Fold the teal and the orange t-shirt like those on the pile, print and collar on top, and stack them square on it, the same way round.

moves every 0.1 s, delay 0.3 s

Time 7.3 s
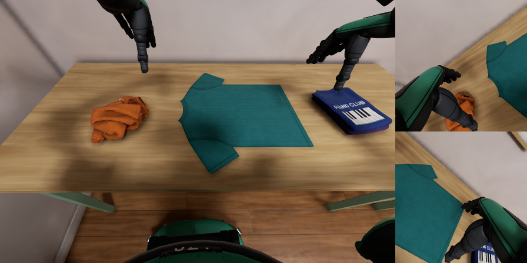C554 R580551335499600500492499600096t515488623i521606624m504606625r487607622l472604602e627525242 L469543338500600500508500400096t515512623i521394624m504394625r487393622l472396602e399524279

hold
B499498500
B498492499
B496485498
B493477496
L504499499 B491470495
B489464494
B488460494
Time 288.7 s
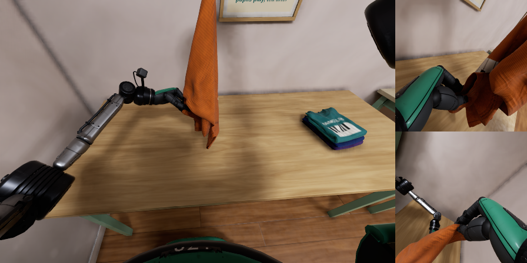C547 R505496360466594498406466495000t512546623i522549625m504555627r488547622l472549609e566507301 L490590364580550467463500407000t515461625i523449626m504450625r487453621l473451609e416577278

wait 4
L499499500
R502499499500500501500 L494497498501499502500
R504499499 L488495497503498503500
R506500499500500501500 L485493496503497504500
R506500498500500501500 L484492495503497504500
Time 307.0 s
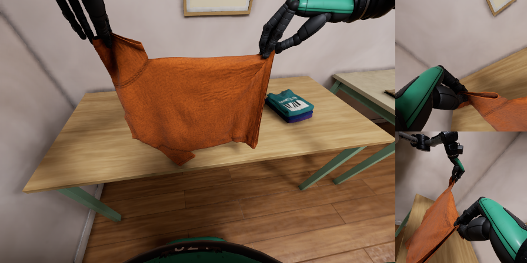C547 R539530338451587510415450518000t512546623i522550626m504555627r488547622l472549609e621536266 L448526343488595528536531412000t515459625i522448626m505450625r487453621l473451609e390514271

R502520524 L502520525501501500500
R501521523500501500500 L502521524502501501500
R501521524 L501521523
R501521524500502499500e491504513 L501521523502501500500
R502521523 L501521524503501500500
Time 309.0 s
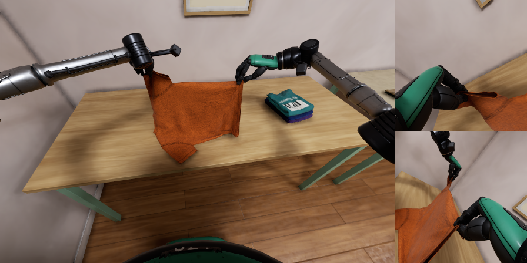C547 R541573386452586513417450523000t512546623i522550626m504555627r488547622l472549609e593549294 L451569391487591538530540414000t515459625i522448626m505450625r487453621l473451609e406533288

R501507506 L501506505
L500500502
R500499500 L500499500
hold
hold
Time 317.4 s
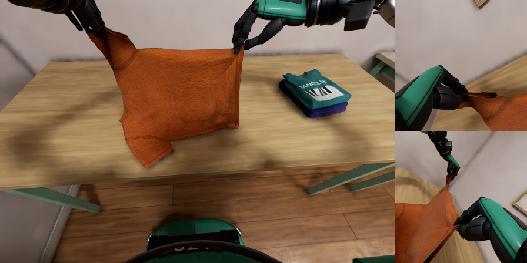C554 R525542344453587518419450531000t512546623i522550626m504555627r488547622l472549609e617536267 L436539357490590541522543412000t515459625i522448626m505450625r487453621l473451609e382523260

R493499487 L494499490500501500500 B511488504
R493499487 L493499490 B511489504
R493499487500501500500 L493500490 B511489504
R493499488 L492500490500501500500 B510489504
R493500489 L493500491 B510489504
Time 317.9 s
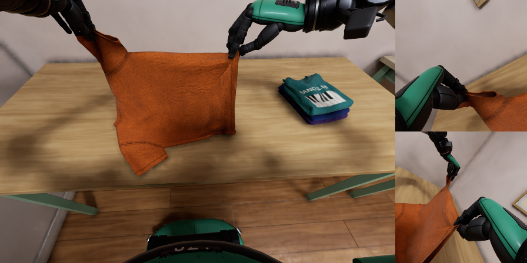C554 R521542337454587518419450532000t512546623i522550626m504555627r488547622l472549609e619536264 L432539351490591541521542412000t515459625i522448626m505450625r487453621l473451609e379524253

R494499489 L494499491 B510490504
R494499489500501500500 L494499492 B509491503
R494500490 L494500492500501500500 B509491503
R494499490500501500500 L494499491 B509491503
R494499491 L495499492500501500500 B508492503
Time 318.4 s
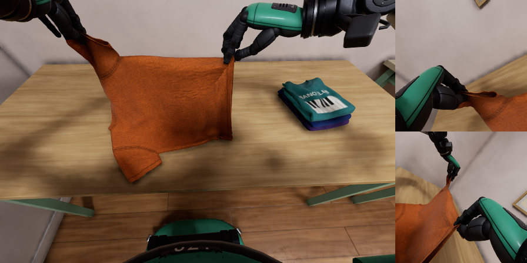C554 R517542331454587519420450533000t512546623i522550626m504555627r488547622l472549609e620535262 L428539346491590542520543412000t515459625i522448626m505450625r487453621l473451609e376525247

R495500492 L496500494 B507492503
R495499492 L495500494 B507492503
R495499492500501500500 L496500494 B506493502
R496500493 L497500494 B506494502
R496499493 L496500495500501500500 B506495502
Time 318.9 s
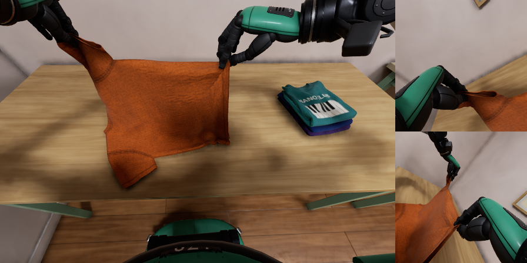C554 R515542326454587519420450534000t512546623i522550626m504555627r488547622l472549609e621534261 L426539342491590542519543411000t515459625i522448626m505450625r487453621l473451609e374526242

R497499494 L496499496 B505495502
R497500496e501496498 L497500496 B504496501
R498500496 L497499496 B504496501
R498499496500501500500 L498499496 B503497501
R498500497 B502497501
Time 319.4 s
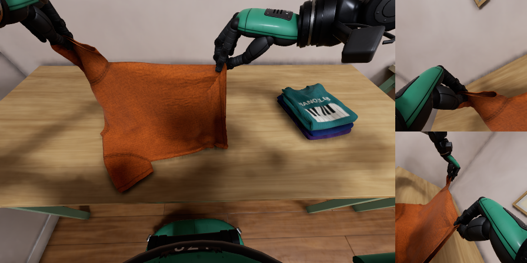C554 R513542323454587520420450535000t512546623i522550626m504555627r488547622l472549609e622534260 L424539340492591542518542411000t515459625i522448626m505450625r487453621l473451609e373526238

R499499498 L499500498 B502498501
R499499498
L499499499
hold
hold
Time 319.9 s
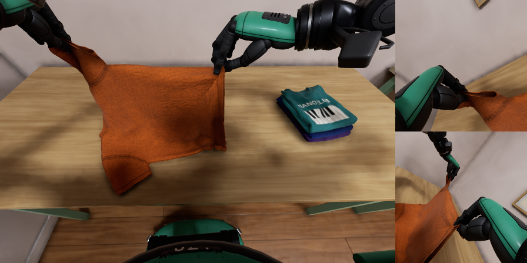C554 R512543322454587520421450535000t512546623i522550626m504555627r488547622l472549609e622533260 L423539339492590542518543411000t515459625i522448626m505450625r487453621l473451609e373527237

hold
hold
hold
hold
hold
hold
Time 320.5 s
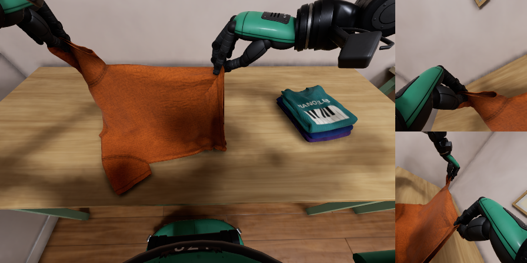C554 R511543321454587520421450535000t512546623i522550626m504555627r488547622l472549609e622533261 L423539338492590542518543411000t515459625i522448626m505450625r487453621l473451609e373527236

hold
hold
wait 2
R500503504 L500503504
R500507509 L500507508
R501510513 L501511512501500500500
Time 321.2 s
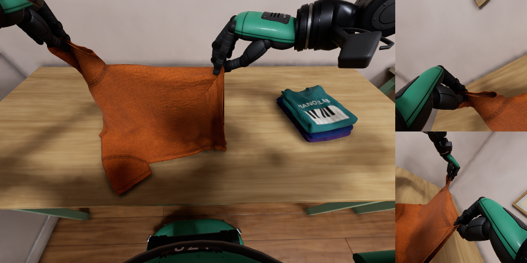C554 R511543321454587520421450535000t512546623i522550626m504555627r488547622l472549609e622533261 L423539338492591542518543411000t515459625i522448626m505450625r487453621l473451609e373527236

R501512514 L501512514
R501513516500500499500 L501513515501500501500
R501514517 L501514517
R501516519 L502516518502500500500
R502518520500500499500 L502518520
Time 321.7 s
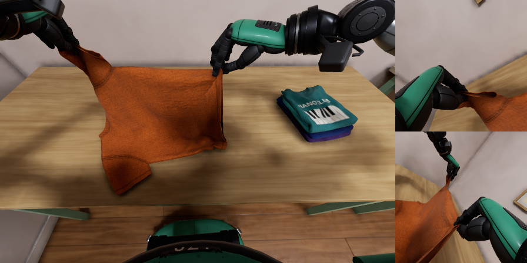C554 R511547327455587520421450535000t512546623i522550626m504555627r488547622l472549609e621535263 L423544344492590542518543412000t515459625i522448626m505450625r487453621l473451609e374527239

R503518521499499499500 L502518521502500500500
R503518522 L502518522
R503519523500500499500 L503520522502500500500
R503520523 L504520523
R504520524500501499500 L504520523502501500500
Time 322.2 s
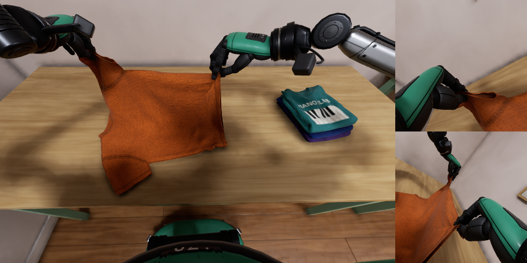C554 R512557338456588518419452535000t512546623i522550626m504555627r488547622l472549609e617539268 L424553355491589545517545413000t515459625i522448626m505450625r487453621l473451609e376530246

R505521524e491506511 L504520523e509504517
R505521523500500498500 L505520523502501501500
R506520523500500498500 L506520524
R506520523 L507520523502501500500
R507520522499501499500 L507520523
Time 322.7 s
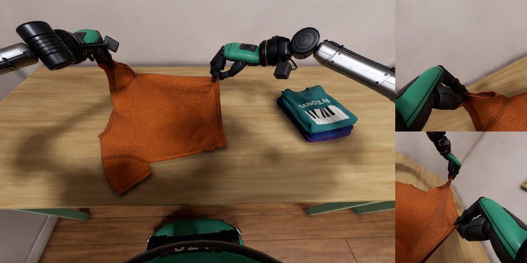C554 R514568351457589518419454535000t512546623i522550626m504555627r488547622l472549609e613544274 L426564368491588547516547413000t515459625i522448626m505450625r487453621l473451609e380533256

R507519521499500498500 L507519522501501500500
R506518521499500498500 L507518521501501500500
R505518519500500498500 L506518520501502500500
R505516518500501498500 L506517519e513505514
R505515517499501498500 L505515517
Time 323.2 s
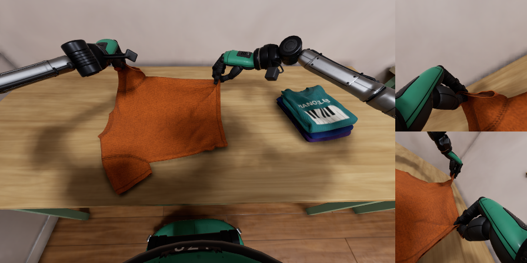C554 R518579363460590517417457535000t512546623i522550626m504555627r488547622l472549609e606549280 L429575380492587549514549414000t515459625i522448626m505450625r487453621l473451609e386538265

R505514516499500498500 L505513517501501500500
R504513514500500498500 L504513515500502500500
R503511512500501498500 L504511513
R503509510499501498500 L503509511500501500500
R503507508499500498500 L503508509501501500500
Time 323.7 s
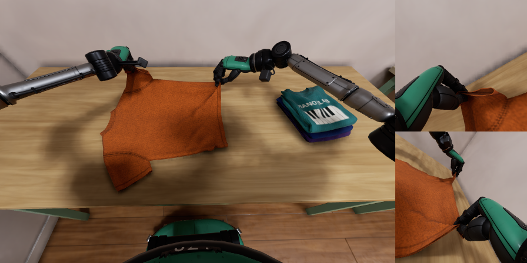C554 R520587373463592515416460536000t512546623i522550626m504555627r488547622l472549609e599553285 L432585391493587549512550414000t515459625i522448626m505450625r487453621l473451609e393542273

R502504505 L502504505
hold
hold
hold
hold
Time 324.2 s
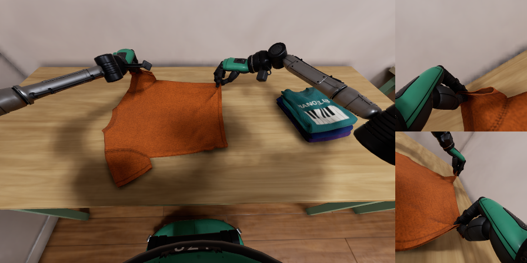C554 R522592378465593514415463536000t512546623i522550626m504555627r488547622l472549609e594554288 L433589395494587550510550414000t515459625i522448626m505450625r487453621l473451609e398544277

hold
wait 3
R500502501 L501502502499500500500
R500504502 L501505504498501500500
R500507503500500499500 L502507506498501500500
R501508504500500498500 L501509506498501500500
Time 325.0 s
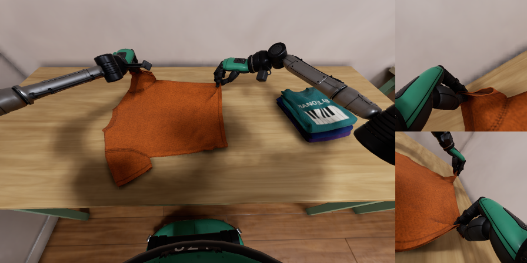C554 R522592378466593515415463536000t512546623i522550626m504555627r488547622l472549609e594554288 L433589395494587550510550414000t515459625i522448626m505450625r487453621l473451609e398544277

R501509504499500498500 L502511506497501500500
R501510504499500498500 L502512507496501499500
R501511504499500498500 L502512507496501499500
R501511503499500498500 L503513507496501500500
R500511503499500498500e495498504 L503513506496502500500
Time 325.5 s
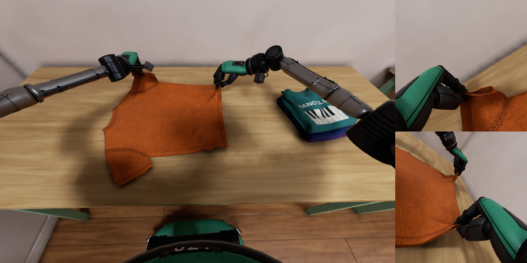C554 R522596380468594514414465537000t512546623i522550626m504555627r488547622l472549609e591555289 L434594399495589545509546411000t515459625i522448626m505450625r487453621l473451609e401545280

R501511503499501497500e495498504 L502513506496502500500e511498508
R501509503499501497500e494500503 L501513505496501500500
R500509502499500497500e493501503 L502511505496501499500
R500509501e494501503 L501512503496501500500
R500509501499500498500 L501510503496502500500
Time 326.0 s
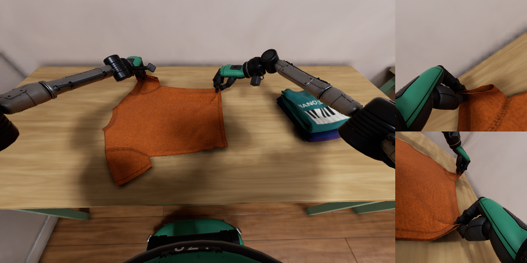C554 R522602382472595512413469538000t512546623i522550626m504555627r488547622l472549609e588555291 L436601402497592538507538408000t515459625i522448626m505450625r487453621l473451609e408545284

R501507501499500498500 L501508502497501500500
R501505501500500498500 L501506502498501500500
hold
L500500500
hold
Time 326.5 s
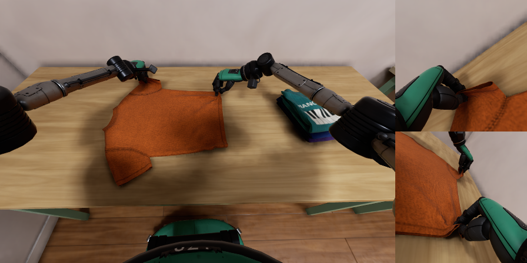C554 R523607382476596510411474538000t512546623i522550626m504555627r488547622l472549609e584555293 L436607404498595532505532405000t515459625i522448626m505450625r487453621l473451609e414546287

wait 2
R501501500t509538475i496474486
R503502500t507527484i497483492m500490494r499506501l499505501
R504502500t504499498i499504499m499505498r499514501l498516502
R505501501t503476502i500519501m500513499r499524501l499522501
R507500501t504472502i499523500m501518499r500519500l501520500
R508500501t504472502i499522499m501516500r501509499
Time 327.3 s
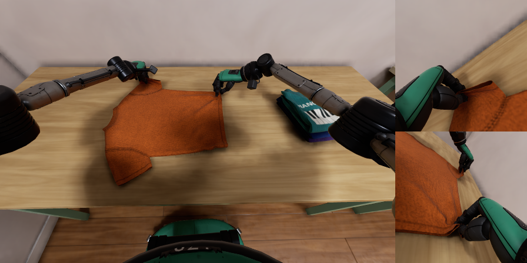C554 R523607383476597511411474538000t512546623i522551626m504555627r487548622l472550609e584556293 L436608404498595531504531405000t515459625i522448626m505450625r487453621l473451609e415546287

R509500502t501489500i499510499m500508499r501506499l501507499
R510500503t500498500i500502500m500502500
R510498504
R511497504m500499500
R510495504
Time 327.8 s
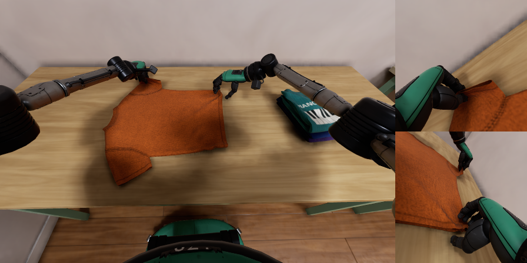C554 R527608384476597511411474538043t516517624i521576625m504575625r487571622l472575610e584556293 L436607404498595531504531405000t515459625i522448626m505450625r487453621l473451609e415546287

R509494503499501500500
R505491502499504499500
R502489502499508497500
R500489502499511496500
R499489502498512497500
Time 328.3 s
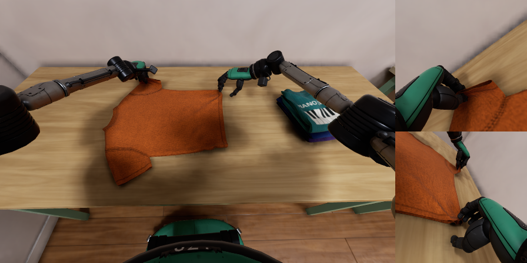C554 R533606386476597510411474538040t515519624i521574626m504574625r487574622l472577609e584555294 L436607404498595531504531405000t515459625i522448626m505450625r487453621l473451609e415546287

R499490502498513497500
R498491502498514497500e511485499
R498493501498516497500e510484500
R498495501497516497500
R496496500497516498500
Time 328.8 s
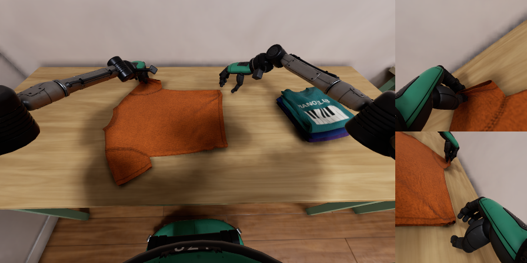C554 R533601387484598511420480556040t515519624i521574626m504574625r487574622l472577609e590551292 L436607404498595531504531405000t515459625i522448626m505450625r487453621l473451609e415546287

R495496500497517498500
R493496501497518498500
R491497501497518498500
R491497500497518498500
R491497500496518498500
